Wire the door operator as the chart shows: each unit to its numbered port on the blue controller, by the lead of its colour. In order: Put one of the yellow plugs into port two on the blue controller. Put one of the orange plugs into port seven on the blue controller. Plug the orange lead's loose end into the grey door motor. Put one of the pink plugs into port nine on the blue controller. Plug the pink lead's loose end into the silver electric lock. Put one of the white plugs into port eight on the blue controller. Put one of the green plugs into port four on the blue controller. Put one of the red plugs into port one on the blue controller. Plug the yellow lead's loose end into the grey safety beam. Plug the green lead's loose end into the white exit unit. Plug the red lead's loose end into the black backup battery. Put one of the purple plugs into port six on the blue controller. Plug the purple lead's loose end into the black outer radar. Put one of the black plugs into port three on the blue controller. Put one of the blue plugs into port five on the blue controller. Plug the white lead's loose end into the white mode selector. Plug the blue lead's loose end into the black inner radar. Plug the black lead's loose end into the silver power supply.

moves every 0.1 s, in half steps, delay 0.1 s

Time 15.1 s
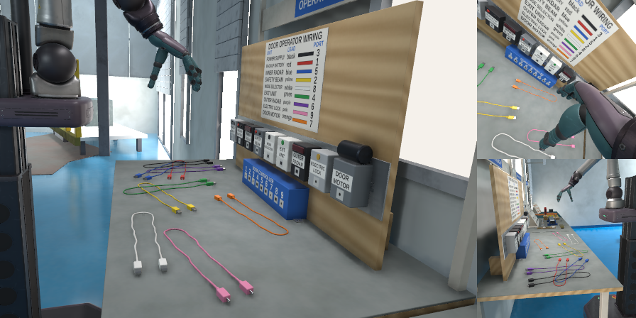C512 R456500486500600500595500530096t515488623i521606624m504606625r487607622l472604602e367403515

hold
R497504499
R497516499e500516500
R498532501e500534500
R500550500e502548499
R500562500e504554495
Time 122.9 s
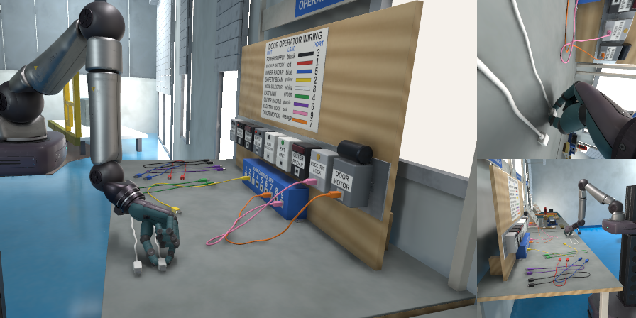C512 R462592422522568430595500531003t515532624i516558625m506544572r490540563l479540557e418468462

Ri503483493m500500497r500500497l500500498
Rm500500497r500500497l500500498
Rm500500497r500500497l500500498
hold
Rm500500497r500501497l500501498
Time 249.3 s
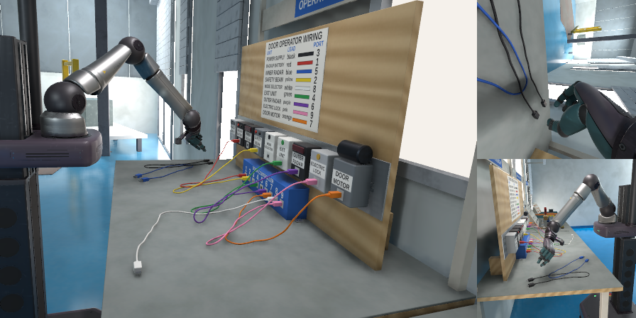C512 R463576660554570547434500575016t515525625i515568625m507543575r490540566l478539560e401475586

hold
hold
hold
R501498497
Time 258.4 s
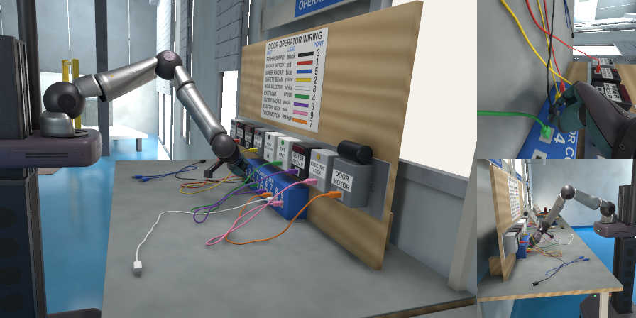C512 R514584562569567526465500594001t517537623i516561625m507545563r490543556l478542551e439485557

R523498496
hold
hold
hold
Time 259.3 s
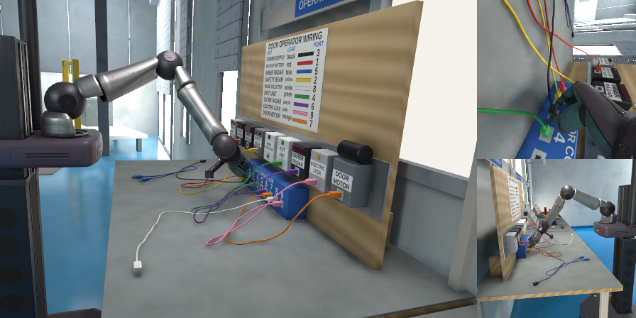C512 R514584562570567526465500594001t516537623i515561625m507545562r490543556l478542551e439484557

hold
hold
R498498496
hold
hold
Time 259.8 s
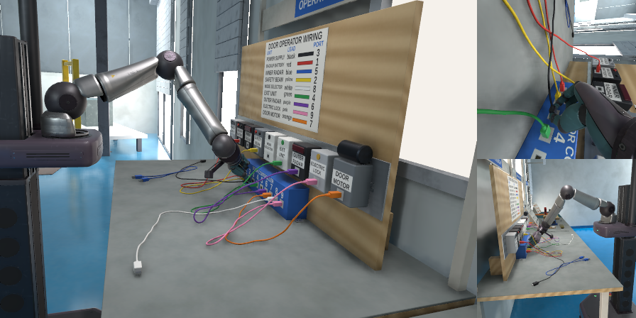C512 R514584562570567525465501594001t516537623i515561625m507545562r490543556l478542551e438484557

R496498497
R499498498
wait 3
Rt504532484
Rt502521491i505474489m500500502r500499502l500500501
Rt500502499i501493497m500499504r500498506l501498505
Rt499490501i500506500m499499507r500499506l501498507
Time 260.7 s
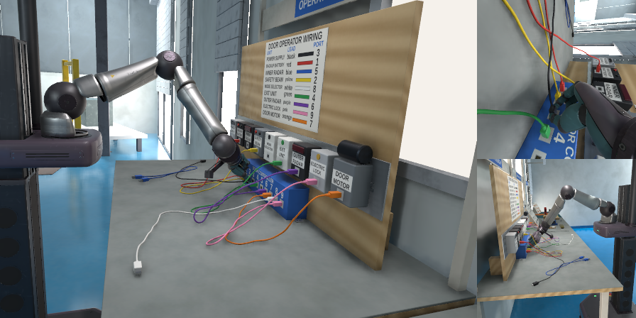C512 R514584562570567525465501594001t516537623i515561625m507545563r490542557l478541552e438484557

Rt499488501i500508500r500499504
Rt499488501i500508500r500500502l500499504
Rt500495500i500503500m500500502r500500502l500500502
Rt500498500m500500502r500500502l500500501
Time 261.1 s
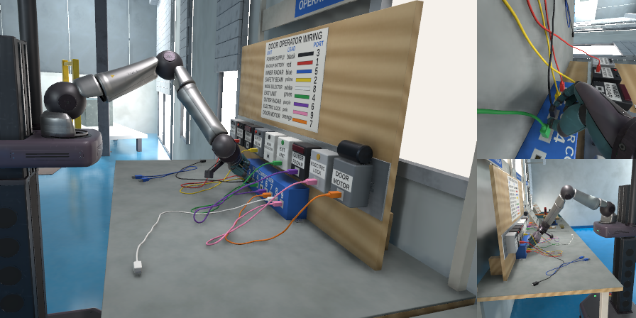C512 R514584562570567525465501594016t515526624i516569625m506544570r490541563l479539559e438484557

R493494495m500500502r500500502
R472476479m500500502
R448456467500504500500m500500502r500499501
R428442464500518500500m500500502r500499501
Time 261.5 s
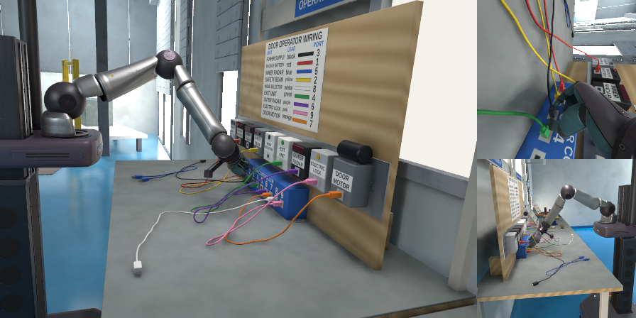C512 R512582561570567525466501594016t515526624i516569625m506543572r490541565l478539560e437481557

R416440471500536500500m500500502
R411444483501554502500t500501500
R409452493501566502500e392410537
R409458500500572500500
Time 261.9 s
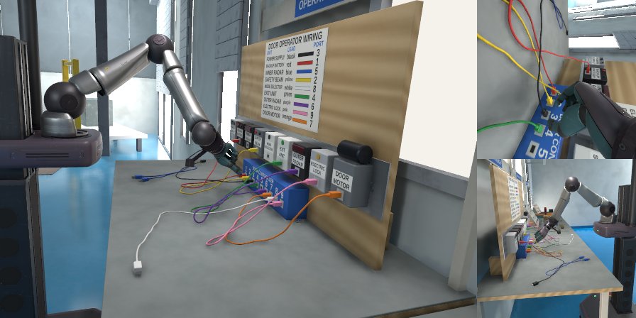C512 R499572556574567510486500599016t515525624i516569625m506543574r490540566l478539560e423465561

R405464507500574500500
R405468514500574500500
R405472518498574501500e341456551
R409478521498572501500e329480563
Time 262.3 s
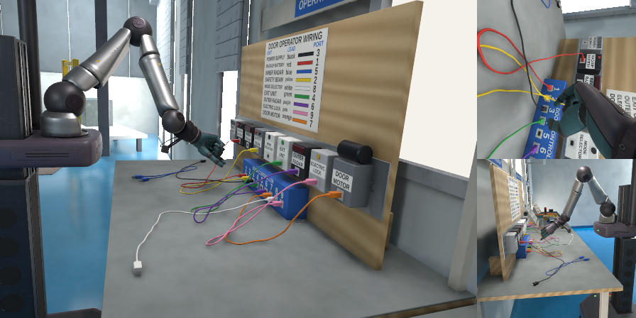C512 R484566557571567479528500596016t515526624i516569625m506543574r490540566l478539560e401454568

R411482524498572501500
R414486527500570500500
R419490531500568500500
R424492533500564500500
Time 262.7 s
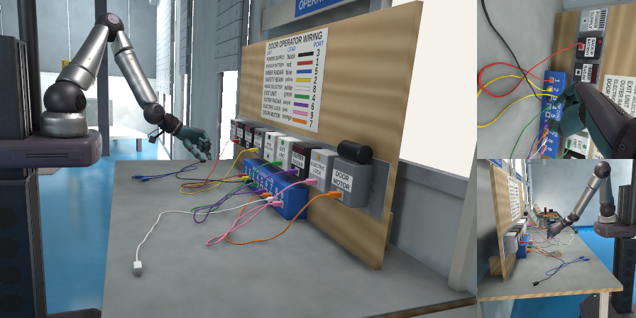C512 R469564559556567452564501577016t515526624i516569625m506543574r490540566l478539560e370458580

R430492539502558499500
R435492543502554499500e286716559
R432494547502556499500e317734533
R428498547501564497500e362724510
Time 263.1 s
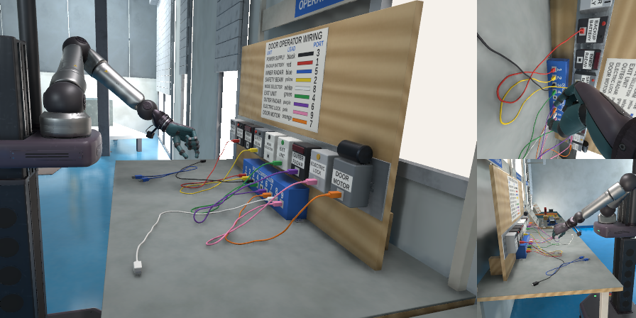C512 R457563564536568436586502551016t515526624i516569625m506543574r490540566l478539560e335488592

R423500547500570496500e414692497
R420504546498574496500e457644496
R422508545497576499500e493604504
R423512547497576499500
